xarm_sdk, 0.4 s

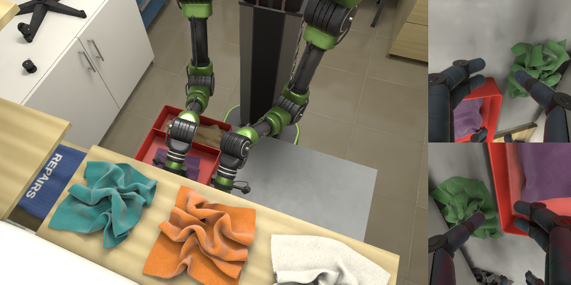R 653 -92 124, 36 5 -93, -93 4 -36, 36, tips 0 -27 146, 12 26 147, -12 26 147. L 639 67 120, 33 -5 -94, 94 5 32, 36, tips 0 27 146, 12 -26 147, -12 -26 147. Base. Camera 931 255 1183, -42 -25 -88, -38 92 -8
right.set_servo_cartesian([652.8, -91.8, 123.7, -159.0, 3.4, -91.4])
right.set_gripper_position(243)
right.move_thumb(0.0, -27.3, 145.5)
right.move_index(11.5, 25.8, 146.6)
right.move_middle(-11.5, 26.0, 146.7)
left.set_servo_cartesian([639.4, 67.5, 120.4, 161.1, 3.6, 91.9])
left.set_gripper_position(244)
left.move_thumb(0.0, 27.4, 145.5)
left.move_index(11.5, -26.1, 146.6)
left.move_middle(-11.5, -25.8, 146.5)
base.move(0.0, 0.0, 0.0)

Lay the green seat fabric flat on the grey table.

right.set_servo_cartesian([712.1, -96.8, 103.3, -154.4, 3.0, -91.5])
right.move_index(11.5, 25.9, 146.5)
right.move_middle(-11.5, 26.0, 146.6)
left.set_servo_cartesian([687.4, 69.7, 88.8, 158.3, 2.2, 91.3])
left.set_gripper_position(243)
left.move_index(11.5, -26.2, 146.5)
left.move_middle(-11.5, -25.9, 146.5)
base.move(-0.1, 0.0, 0.0)
